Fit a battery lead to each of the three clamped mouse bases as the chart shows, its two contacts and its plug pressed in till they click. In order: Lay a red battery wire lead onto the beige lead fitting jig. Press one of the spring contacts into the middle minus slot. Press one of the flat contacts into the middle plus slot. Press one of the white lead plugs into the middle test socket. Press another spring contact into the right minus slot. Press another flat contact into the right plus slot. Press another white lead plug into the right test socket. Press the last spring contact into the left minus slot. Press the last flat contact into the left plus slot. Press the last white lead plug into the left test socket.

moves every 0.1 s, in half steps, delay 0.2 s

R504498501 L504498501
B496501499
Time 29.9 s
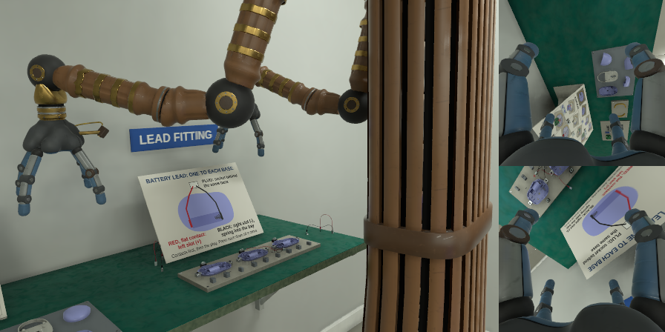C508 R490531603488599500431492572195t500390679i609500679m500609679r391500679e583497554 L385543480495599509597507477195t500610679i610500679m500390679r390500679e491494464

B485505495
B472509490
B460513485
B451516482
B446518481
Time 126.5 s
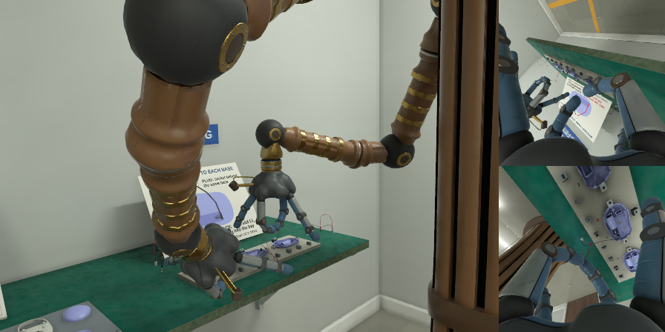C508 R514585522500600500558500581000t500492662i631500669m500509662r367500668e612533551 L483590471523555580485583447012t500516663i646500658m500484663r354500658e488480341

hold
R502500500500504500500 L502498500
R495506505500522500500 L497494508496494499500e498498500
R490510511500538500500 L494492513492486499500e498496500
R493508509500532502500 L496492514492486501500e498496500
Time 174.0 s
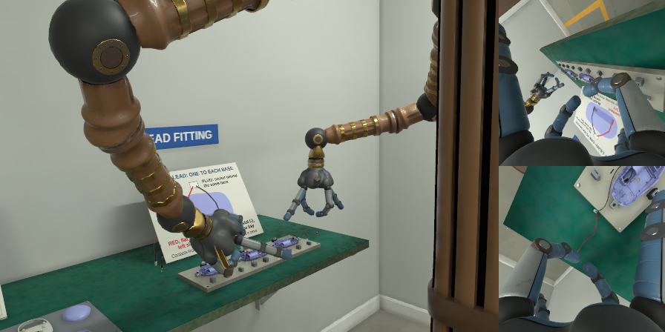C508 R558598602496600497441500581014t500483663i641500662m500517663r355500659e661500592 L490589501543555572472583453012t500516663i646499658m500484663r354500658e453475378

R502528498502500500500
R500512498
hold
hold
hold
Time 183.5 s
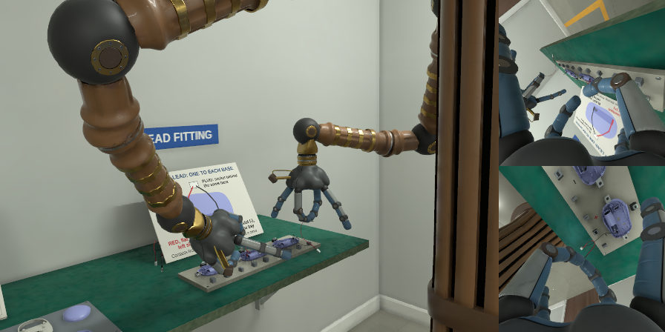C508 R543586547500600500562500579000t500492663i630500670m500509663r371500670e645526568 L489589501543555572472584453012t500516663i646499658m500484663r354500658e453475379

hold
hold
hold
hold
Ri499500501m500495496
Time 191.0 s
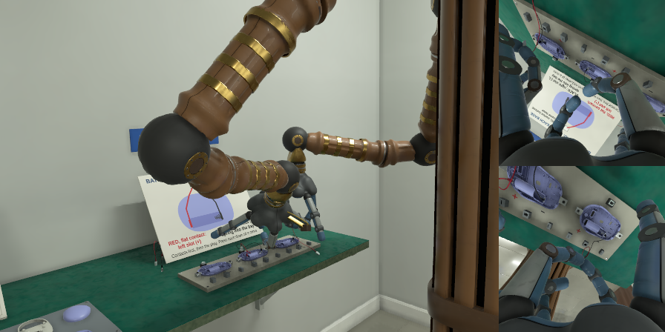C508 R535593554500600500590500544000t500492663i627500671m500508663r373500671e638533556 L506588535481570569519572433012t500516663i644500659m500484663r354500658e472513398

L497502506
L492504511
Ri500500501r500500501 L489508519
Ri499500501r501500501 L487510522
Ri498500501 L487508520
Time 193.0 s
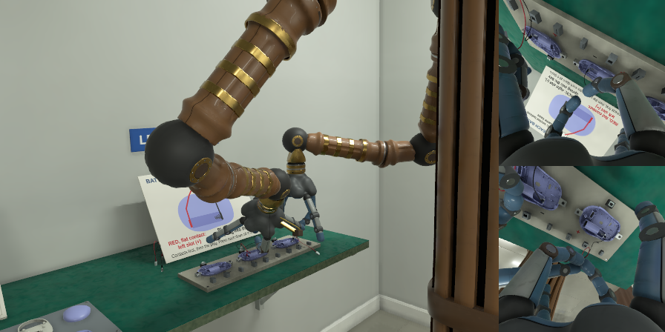C508 R535593554500600500590500544000t500492663i623500673m501508663r377500674e639533556 L501595543481570569519572433012t500516663i647500656m500484663r354500658e473515405

L497510506i499501501
L499508508
L499506508
L499502506i499500500
L499500504
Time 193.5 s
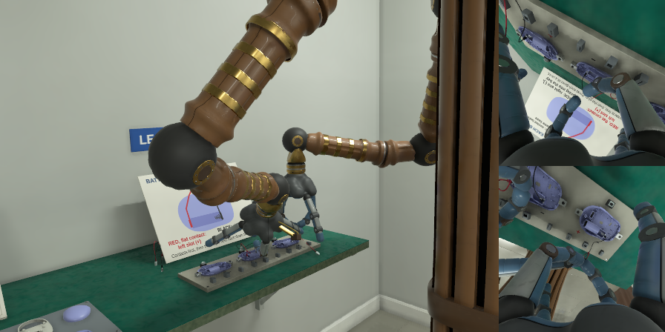C508 R535593554500600500590500544000t500492663i622500674m500508663r379500674e639533556 L500598545481570569519572433012t500516663i647500656m500484663r354500658e474516406

Li498500501
Li497500502
Li500499500
hold
Li502499499
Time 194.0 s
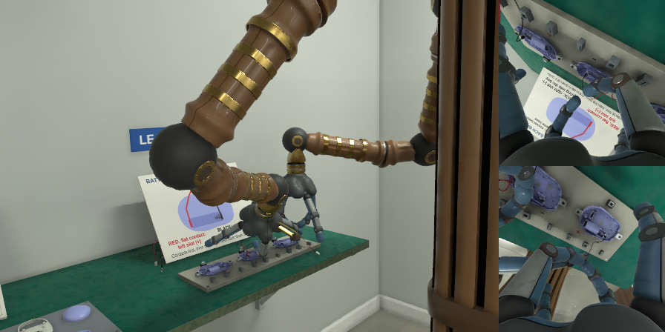C508 R535593554500600500590500544000t500492663i622500674m500508663r379500674e639533556 L500598546481570569519572433012t500516663i645501657m500484663r354500658e474517407

hold
L502498498i500500501
L505498495i497500503
L504498486
L495494467i499500501
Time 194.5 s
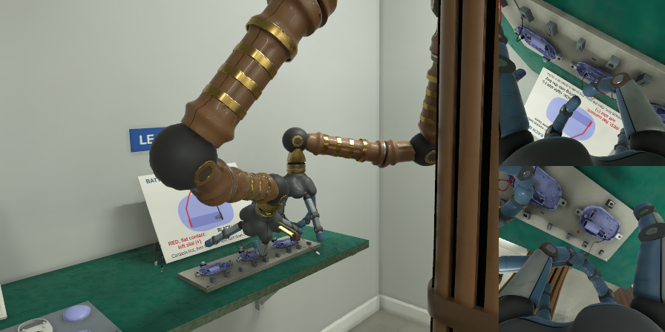C508 R535593554500600500590500544000t500492663i622500674m500508663r379500674e639533556 L500598545481570569519572433012t500516663i647500657m500484663r354500658e474517406

R500500500500498500500 L481484449i502500498
R493502503502490500500 L470468441500502500500
R483506508504480503500 L466456442500506500500e450434452
R469514516503468505500 L470464443500518498500i503500497
R458522522505462505500e467476544 L476482442499532496500
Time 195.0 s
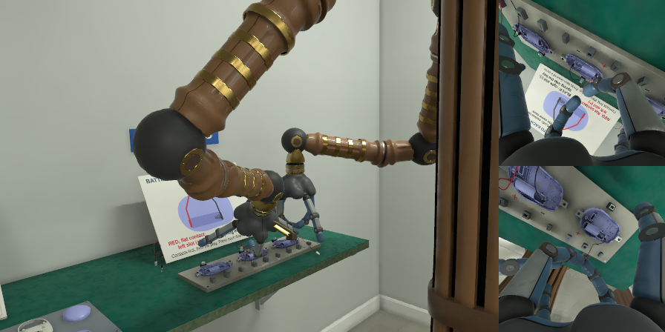C508 R533594555499600502586500551000t500492663i622500674m500508663r378500674e637532558 L494592533482570569517572432012t500516663i644500660m500484663r354500658e467507395

R461528517504472503500 L477492436501542496500
R471530508502488502500 L473496425505548497500
R486524502 L472500415509552495500
R498514500 L472498413513554494500
R504506499 L472498413519554495500
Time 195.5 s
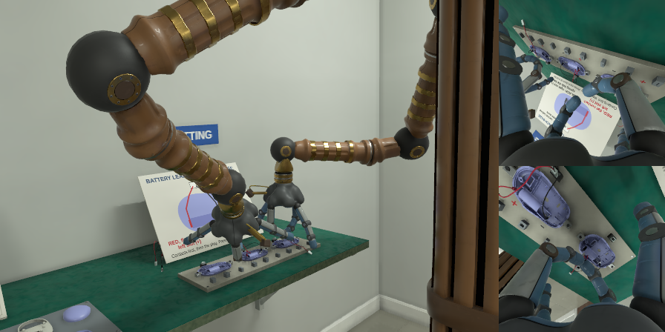C508 R523601559498600504574499568000t500492663i622500674m500508663r378500674e629529564 L488590514512568573493574433012t500516663i644500660m500484663r354500658e452479384

L474500417521550497500
L481502435517538496500
L488500460513524496500
L494500483507512497500
hold
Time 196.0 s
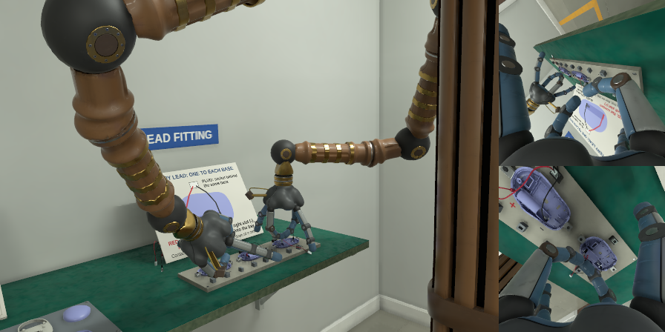C508 R523602559497600504574500567000t500492663i622500674m500508663r378500674e630529563 L482589494542555572473583452012t500516663i644500660m500484663r354500658e454472375

hold
hold
L502498498
hold
hold
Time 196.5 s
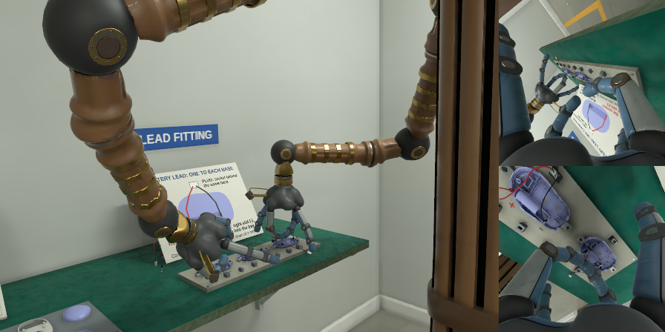C508 R523602559497600504574500567000t500492663i622500674m500508663r378500674e630529563 L482589494543555572473584453012t500516663i644500660m500484663r354500658e454472375

hold
R502504502500498500500
R500508502500496500500
hold
R502500500
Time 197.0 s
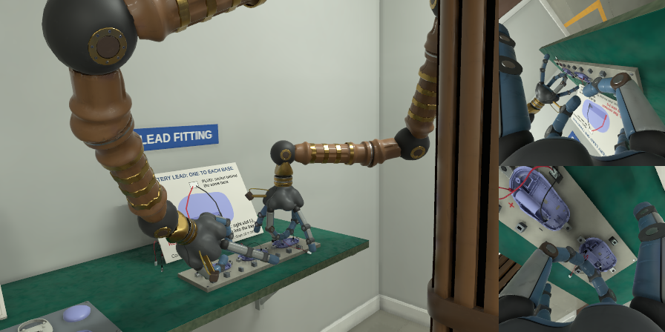C508 R523603559497600504573500569000t500492663i622500674m500508663r378500674e629529563 L482589494543555572473584453012t500516663i644500660m500484663r354500658e454472375

R504500501
R504502501
R502504500
R502504498
hold
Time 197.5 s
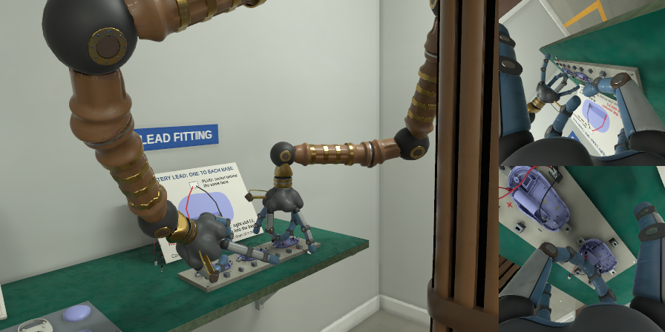C508 R523604559497600504573500569000t500492663i622500674m500508663r378500674e629529563 L482589494543555572473584453012t500516663i644500660m500484663r354500658e454472375

R504502501
hold
hold
hold
R502502498t500505496i499500501m500492494r501500501
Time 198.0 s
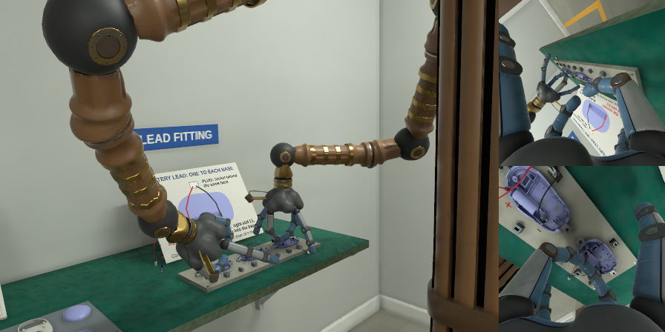C508 R523604559497600504573500569000t500493663i622500674m500508663r378500674e629529563 L482589494543555572473584453012t500516663i644500660m500484663r354500658e454472375

R502504498t500506495i497500502m500491493r503500502
R502506500i496500502r504500502
R502508500i496500502r504500502e497498506
R502512500i497500501r503500501
R504512501
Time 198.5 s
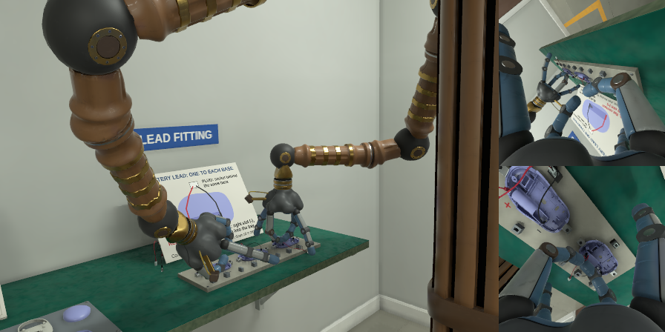C508 R523605559497600504573500569000t500492663i618500676m500508663r382500676e629529563 L482589494543555572473584453012t500516663i644500660m500484663r354500658e454472375

R504510501
R504508501
hold
R504508501
hold
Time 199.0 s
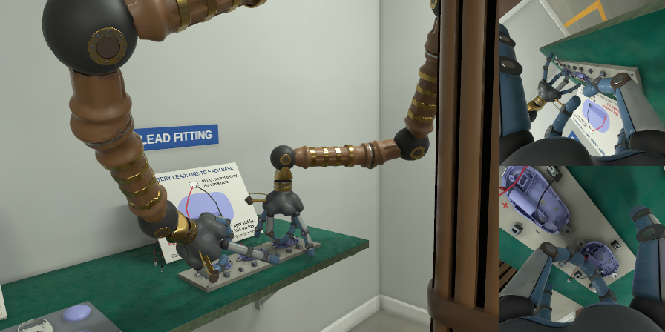C508 R523606559496600504573500569000t500492662i616500676m500508663r384500677e629529563 L482589494543555572473584453012t500516663i644500660m500484663r354500658e454472375

Ri499500501r501500500
hold
R504506501
R504504501
R504500501
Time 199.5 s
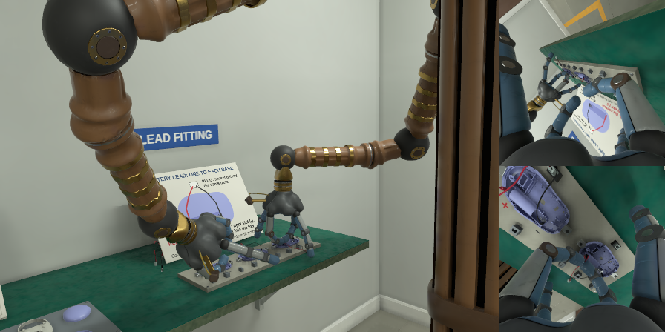C508 R523606559496600504573500569000t500492662i616500677m500508662r385500677e629529563 L482589494543555572473584453012t500516663i644500660m500484663r354500658e453472375

R504498501
R504496501
R504494501
hold
hold
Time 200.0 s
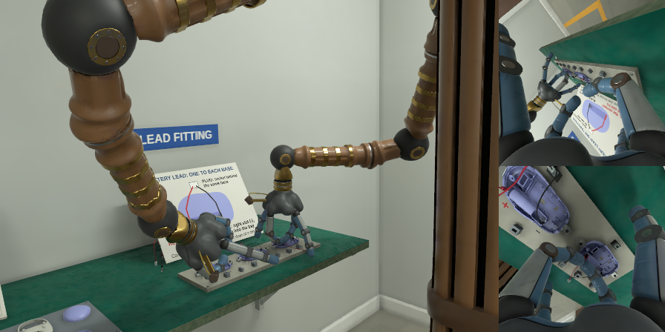C508 R523606559497600504573500569000t500492663i616500677m500508663r385500677e629529563 L482589494543555572473584453012t500516663i644500660m500484663r354500658e453472375

R504498499m500491493
hold
hold
R502498500
hold
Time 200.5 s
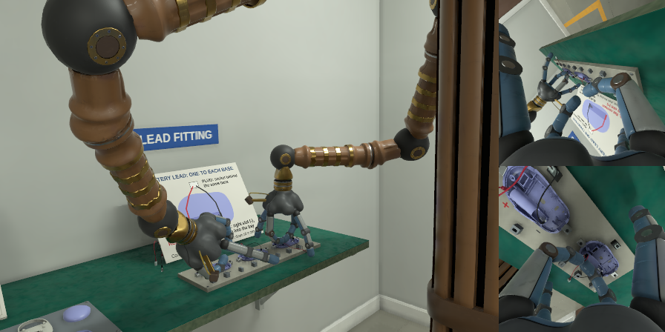C508 R523606559497600504573500569000t500492663i616500677m500508663r385500677e629529563 L482589494543555572473584453012t500516663i644500660m500484663r354500658e454472375

hold
hold
hold
hold
Rt500505496i504500498m500493494r496500499
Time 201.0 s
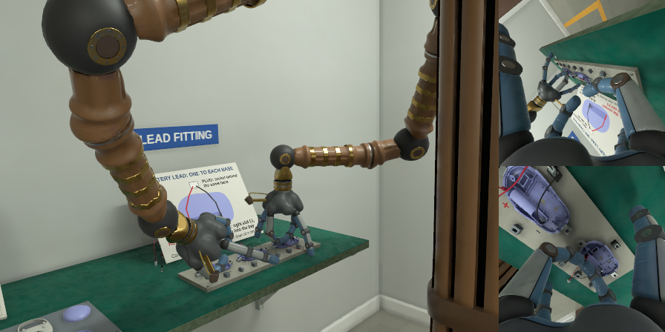C508 R523606559497600504573500569000t500492663i616500677m500508663r385500677e629529563 L482589494543555572473584453012t500516663i644500660m500484663r354500658e454472375

Rt500499498i516500491m500499497r486500493
Rt500493499i517500491m500506499r476500486
R504498499t500492500i525500483m500508500r479500486
Ri516500489r484500489
Ri512500490r490500492
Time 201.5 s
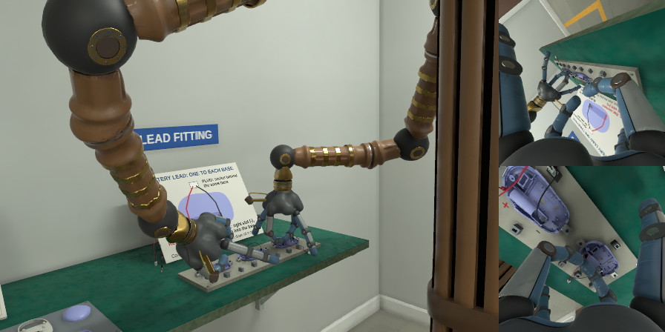C508 R523606559497600504573500569005t500487662i634500667m500512662r364500665e629529563 L482589494543555572473584453012t500516663i644500660m500484663r354500658e454472375

hold
hold
Rr497500497
hold
hold
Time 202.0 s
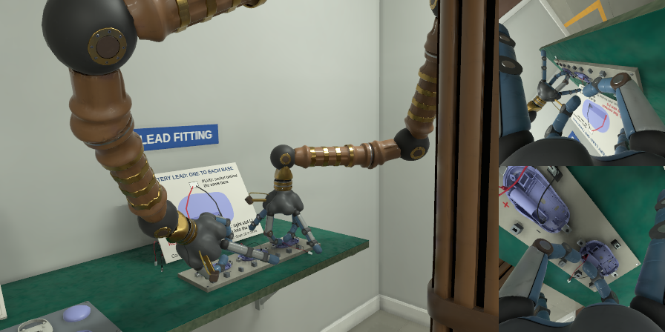C508 R523606559497600504573500569012t500484663i646500658m500516663r357500660e629529563 L482589494543555572473584453012t500516663i644500660m500484663r354500658e454472375

R502484500t500498500m500502500
R506466499502498500500
R522446491505490497500e507488519
R543438482509480493500e514482528
R571460470516468486500e521480533
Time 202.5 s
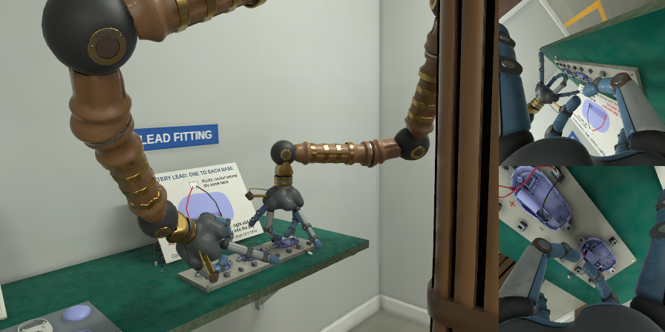C508 R524599558497600505570498571016t500482663i646500657m500517663r356500660e631528565 L482589494543555572473584453012t500516663i644500660m500484663r354500658e454472375

R589494460519460481500e521478533
R573528468515468482500e513484522
R545548482510480487500e503494508
R523546493e496502499
R508530497
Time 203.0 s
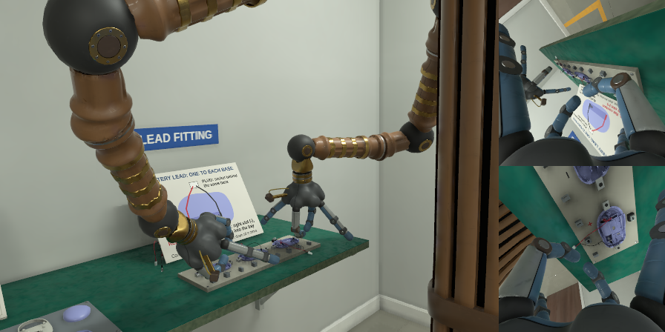C508 R542600551505598520547480586016t500482663i646500657m500518663r356500660e636524571 L482589494543555572473584453012t500516663i644500660m500484663r354500658e454472375

R504514499
hold
hold
hold
R502506500498504502500
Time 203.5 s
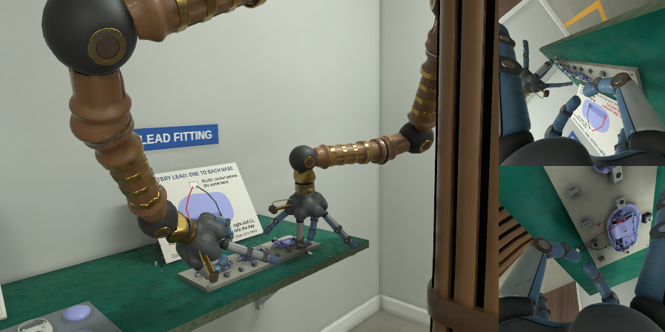C508 R543604550507598520546479586016t500482663i646500657m500518663r356500660e636525570 L482589494543555572473584453012t500516663i644500660m500484663r354500658e454472375

R502514500493508503500
R504524501491510505500
R504532501493510505500
R504528501495506503500
R504522501
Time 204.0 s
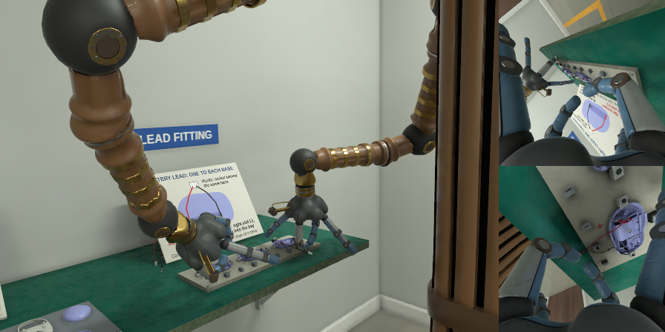C508 R543609551505599515552485584016t500482663i646500657m500518663r356500660e639526568 L482589494543555572473584453012t500516663i644500660m500484663r354500658e454472375

R504514501
R502506498
hold
hold
Rt500503500m500497500r498500498
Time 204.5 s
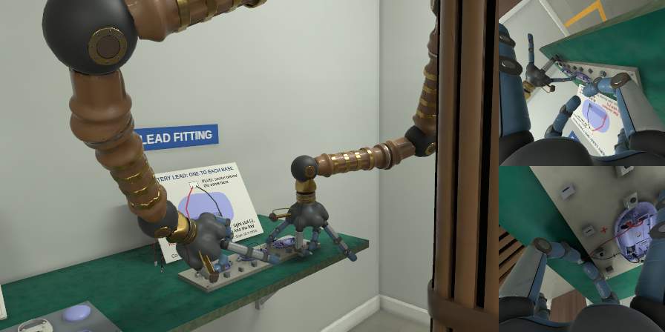C508 R543613550505599514553486584016t500482663i646500657m500518663r356500660e640527566 L482589494543555572473584453012t500516663i644500660m500484663r354500658e454472375

Rt500505500m500495500
Rt500505500
Rt500505500m500495500
Rt500505500m500495500
Rt500505500m500495500
Rt500503500m500494500
